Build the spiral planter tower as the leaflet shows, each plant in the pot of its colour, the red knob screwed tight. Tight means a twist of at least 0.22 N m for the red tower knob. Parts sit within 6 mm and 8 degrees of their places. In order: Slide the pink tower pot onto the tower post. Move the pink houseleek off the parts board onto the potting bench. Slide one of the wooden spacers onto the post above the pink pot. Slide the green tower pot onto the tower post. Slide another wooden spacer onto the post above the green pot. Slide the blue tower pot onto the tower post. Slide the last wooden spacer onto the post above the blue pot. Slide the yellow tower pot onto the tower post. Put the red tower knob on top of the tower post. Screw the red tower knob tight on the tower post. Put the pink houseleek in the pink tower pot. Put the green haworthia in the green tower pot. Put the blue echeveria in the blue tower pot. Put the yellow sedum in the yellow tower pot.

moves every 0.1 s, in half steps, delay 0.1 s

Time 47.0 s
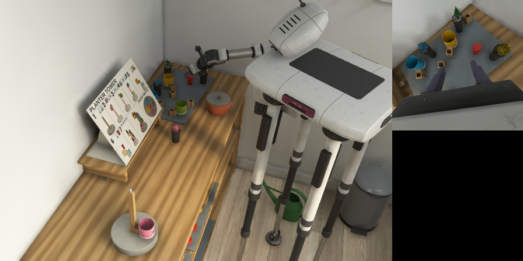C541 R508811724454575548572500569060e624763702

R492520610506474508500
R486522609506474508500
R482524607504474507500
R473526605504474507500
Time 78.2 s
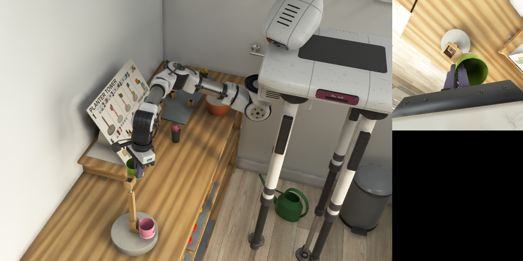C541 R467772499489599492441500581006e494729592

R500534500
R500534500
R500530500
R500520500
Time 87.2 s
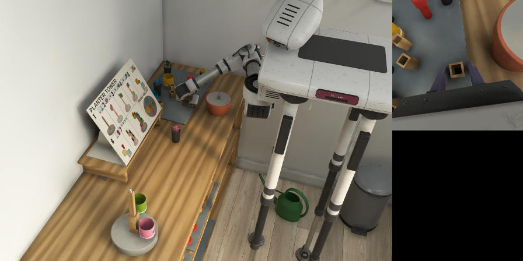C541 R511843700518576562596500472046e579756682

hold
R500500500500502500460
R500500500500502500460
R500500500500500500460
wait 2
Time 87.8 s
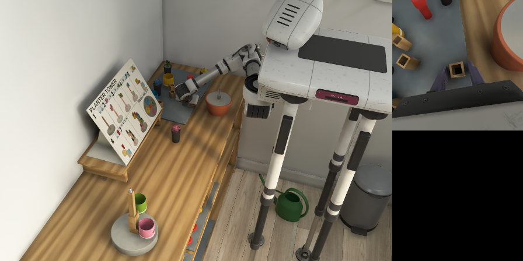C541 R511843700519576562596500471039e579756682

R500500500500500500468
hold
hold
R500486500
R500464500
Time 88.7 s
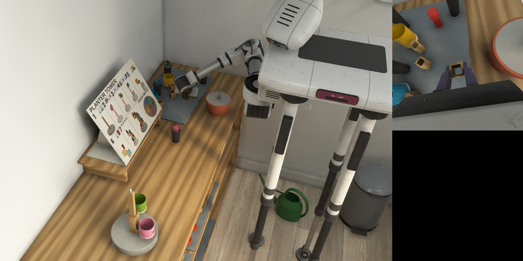C541 R508829700514577563598500478027e581749682

R444410492500462500500
R441412482500460500500
R439416473500460500500
R440422463499460502500e505472491
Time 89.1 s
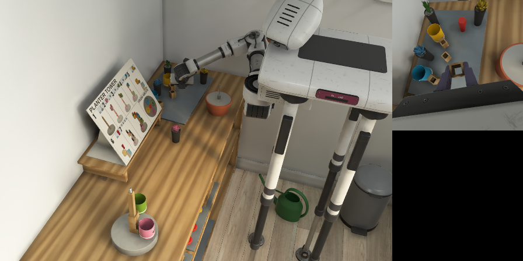C541 R497811697497577564600500505027e582737679

R439428452499460502500e503494497
R442434443500460500500e497492497
R443440433500462500500
R443448424500462500500e483498501
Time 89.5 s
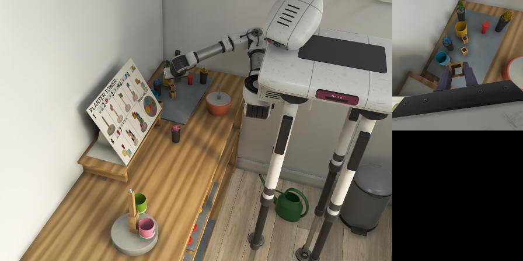C541 R485796686479577560594500533027e583733678

R446454417500460500500e481522509
R449462412500460500500
R454468409499462502500
R458472404499460502500
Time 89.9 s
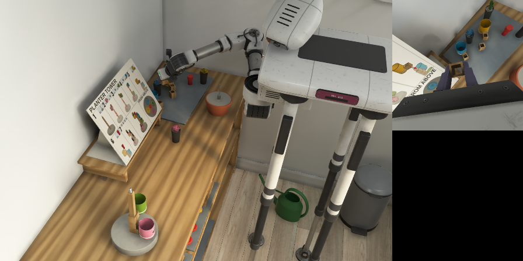C541 R474787668463577552581500558027e578734679

R460478402500460500500
R462482399500460500500
R466486398500460500500
R469486395499460502500
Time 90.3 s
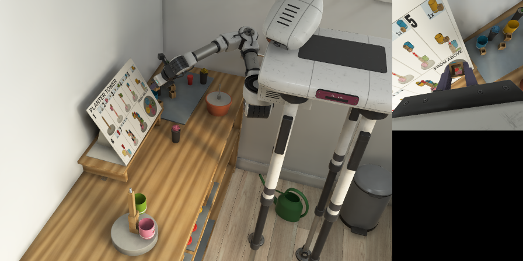C541 R467782647449577539561500579027e571732678

R473490396498462501500
R474492392498460499500
R476494393500460500500
R478494391500460500500e448494486
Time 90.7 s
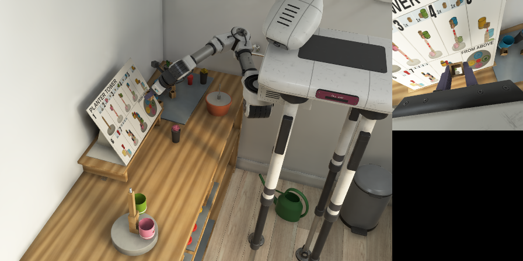C541 R462780625440577523536500593027e562733676

R482496392500460500500
R485498391500460500500
R487500390498460501500
R489498390498460501500
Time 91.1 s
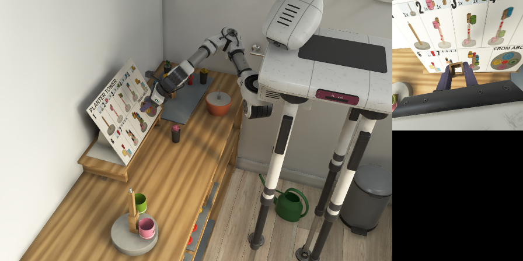C541 R459779602436577506508500600027e551732673

R491498391500462500500
R493498391500462500500
R497500391500460500500
R499500391498460499500
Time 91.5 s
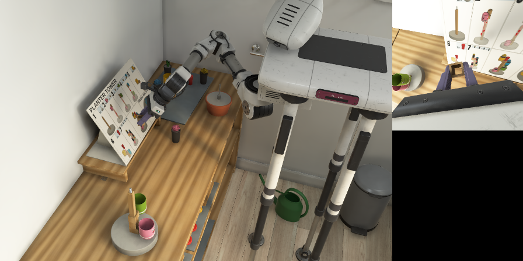C541 R458779579437577487480500598027e538733668

R502500390498460499500
R502498390500460500500
R506498391499460502500
R508496392498460501500
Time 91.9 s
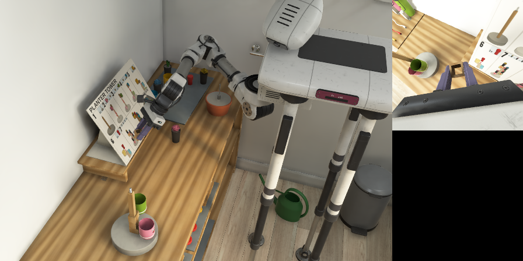C541 R458779556443577470453500588027e525735660

R511494393498462499500
R514494391500462500500
R516494392500460500500
R520492393500460500500
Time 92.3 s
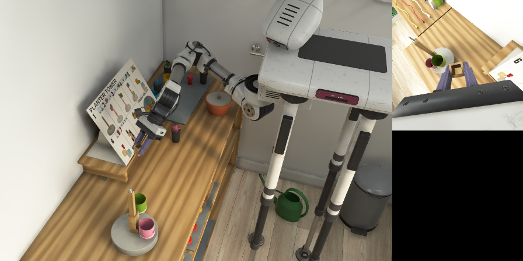C541 R462778533454577455430500571027e513736649

R523488396499460502500
R525486397498460501500
R526484399498462499500
R529482404500464500500
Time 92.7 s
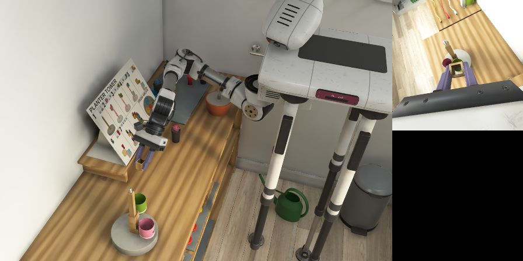C541 R467775511469576443412500548027e502739636

R527484418500468500500
R522486440500476500500
R513492464498486499500
R507496485
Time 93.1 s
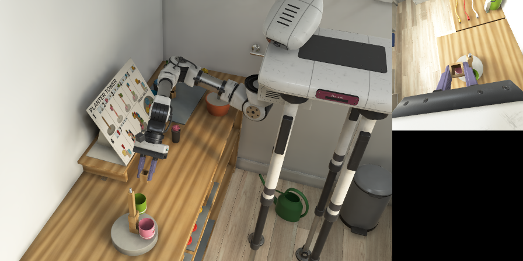C541 R473772496481577439404500529027e496740622

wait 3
R500500500
hold
hold
R476500491
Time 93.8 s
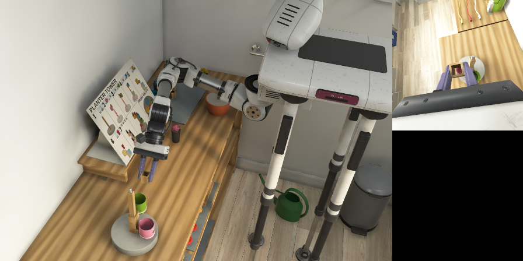C541 R473772495482576438404501528027e495740621

R453500484
R440502478
R442504478499500502500
R461516484
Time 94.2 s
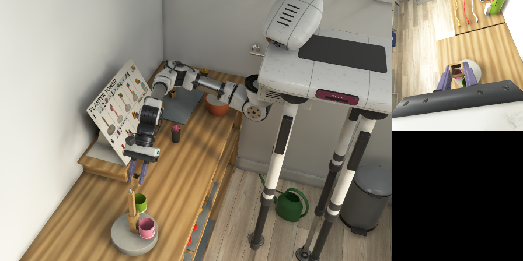C541 R464772491483576438404501528027e493742617

R481528494
R494534498
R500534500
R500536500
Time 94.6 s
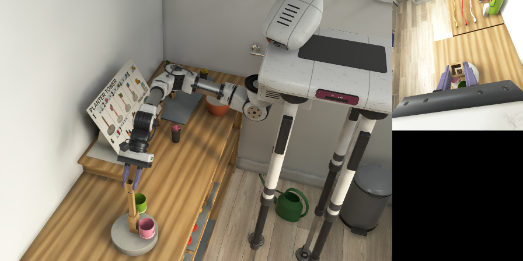C541 R460778490482576438404500528027e492745614

R500532500
R500520500
hold
hold
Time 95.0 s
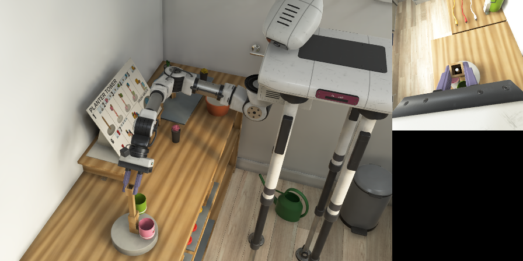C541 R460783490482576438404500528027e492748615

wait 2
R500518500
R500540500
R500560500
R500568500
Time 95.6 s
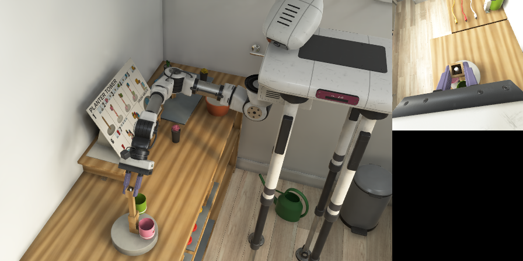C541 R460787490482576438404500528027e492750615

R500572500
R501572502
R501568502
R500562500
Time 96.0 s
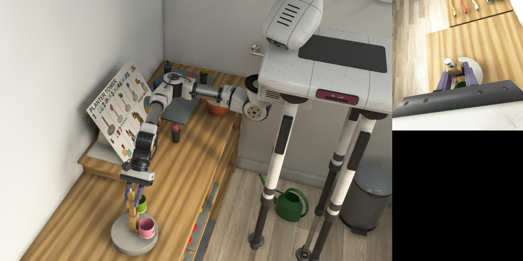C541 R460802490482576438404500528027e491757615

R500548500
R500532500
R502514501
hold
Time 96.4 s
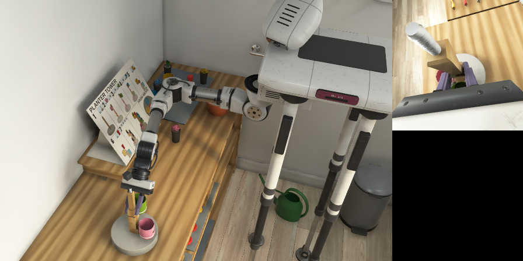C541 R460812490482576438404500528027e491762615

hold
R500500500502500501510
R500500500500500500509
hold
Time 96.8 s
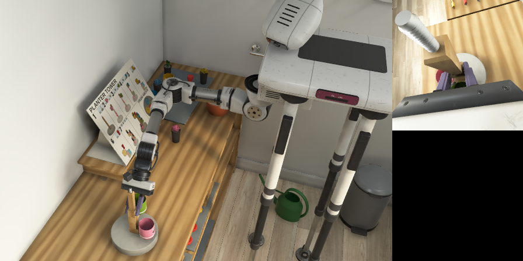C541 R460813490482576438404500529027e491762615

hold
R501498502
R506484516
R509466532
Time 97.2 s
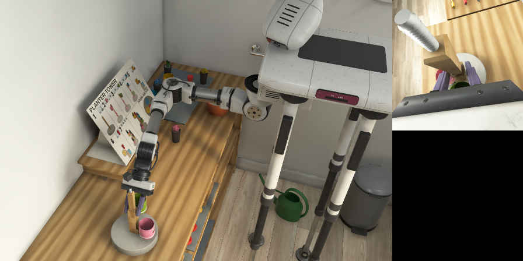C541 R460812490482576438404500528036e491762615

R513452546
R516444551502504499500
R514438557502514499500
R513434560503524497500
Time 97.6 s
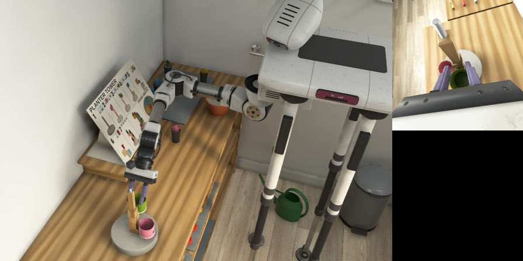C541 R462804498481576438404500530036e494757624

R511434566505532497500
R511436568505536497500
R512440572506538495500
R511444574506538495500
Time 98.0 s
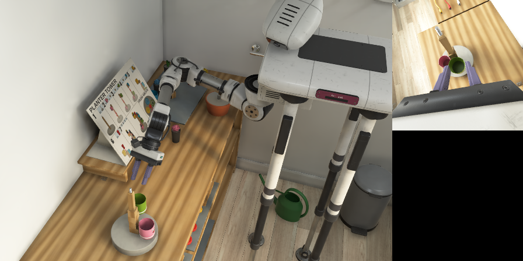C541 R465790512470578446413500549036e499745633

R512448579506538495500
R511452581506538495500
R510454584506538495500
R512458585504540495500e543472538
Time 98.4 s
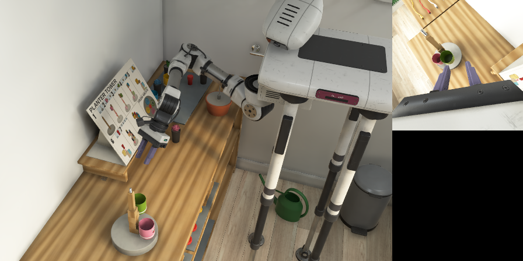C541 R467779528459581459430500571036e508734642

R511462587504540495500e537492538
R511464589504538493500e540492539
R510466591504538493500
R512470591502540492500e543494536
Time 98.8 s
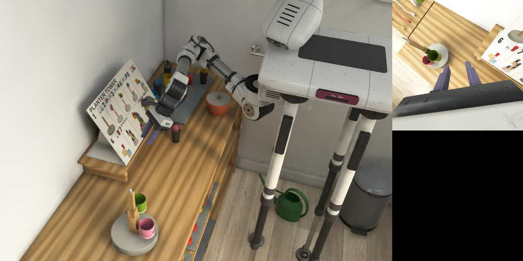C541 R469770547452584474452500588036e517730651

R512472593502540494500e535512536
R509476595502540494500e540508535
R509478595502538492500e548492533
R511480595502538492500e553486531
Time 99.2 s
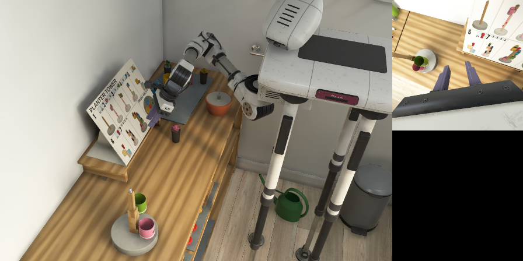C541 R471764566450586489479500598036e526730659

R511482595500540494500e555490531
R510486597500540494500
R510488597500538494500
R510490597500538494500
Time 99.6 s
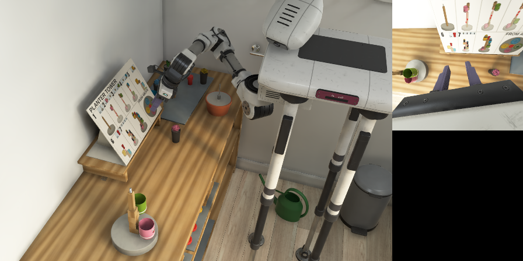C541 R473761586453588502507501600036e537728666

R511492595500540494500
R509494595498540493500
R509496597498538493500
R509500597498538493500
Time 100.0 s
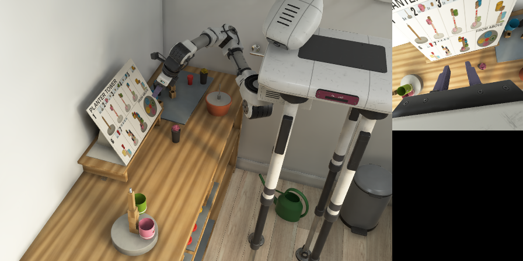C541 R474759606459590514534501594036e549727671

R509504597498538493500e540508514
R507506594497538495500e539502510
R505508593497540495500e544488505
R505510593497540495500
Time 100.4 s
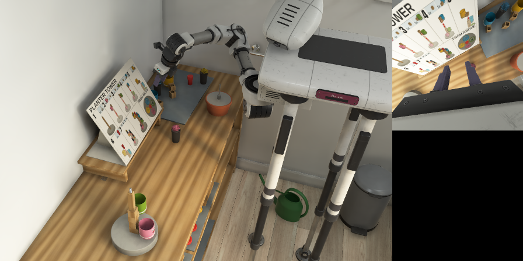C541 R475759626469592522559501581036e558728674

R505514593497538497500
R503518593497538497500
R501522592497538497500
R500524590495538496500
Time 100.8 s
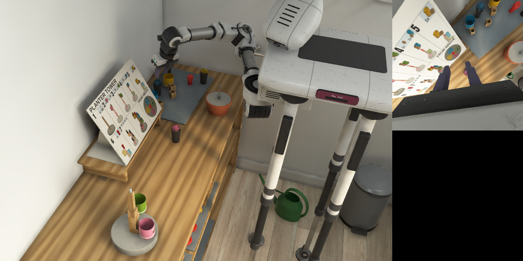C541 R476762646479594527579501561036e565727675

R499528587495538496500
R497532587495540496500
R494538584496538499500
R492542581496538499500
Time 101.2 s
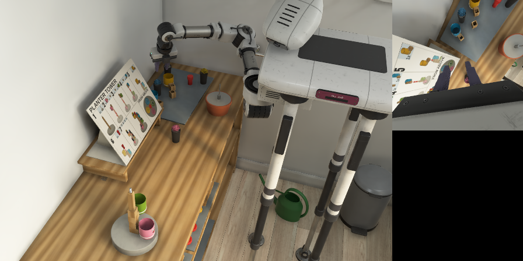C541 R475768665489596527593500537036e567729676

R489546578496538499500
R486550575494538500500
R483556570494538500500
R482560566496538501500
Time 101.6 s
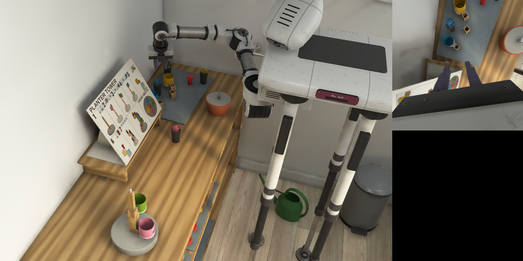C541 R472777681497597525600500510036e563734677

R478566558496538501500
R476570551496538501500e460546502
R472574544495538503500
R468576536495538503500
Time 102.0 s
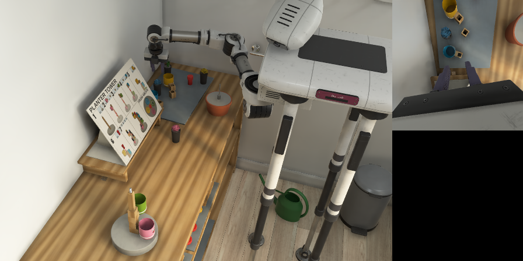C541 R468791694504598521598500482036e556742678

R466578529495538503500
R464580523495538503500
R466580517497538503500
R466574509497534503500
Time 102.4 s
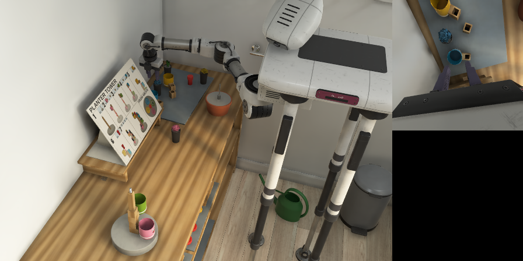C541 R461807700508599515589499455036e546751676

R474558505497526503500
R481540501499518504500
R489520501
R496508499
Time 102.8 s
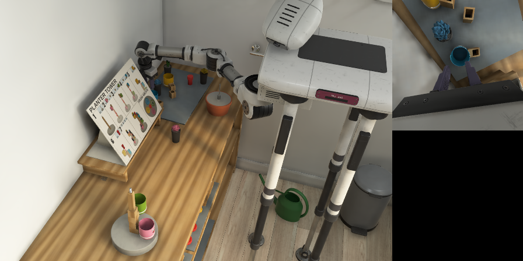C541 R455820702509599511578500438036e538759673

R500500500500500500500
hold
hold
hold
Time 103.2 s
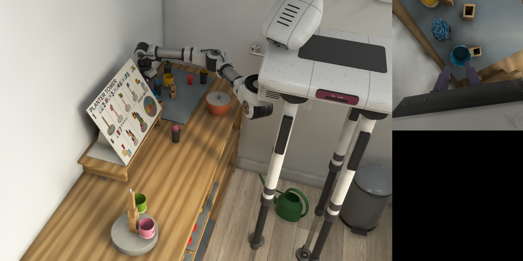C541 R455821702509599511578500437036e538759673

R499514510500502500500
R499532523500504500500
R498548527500504500500
R499554525500504500500
R500558515
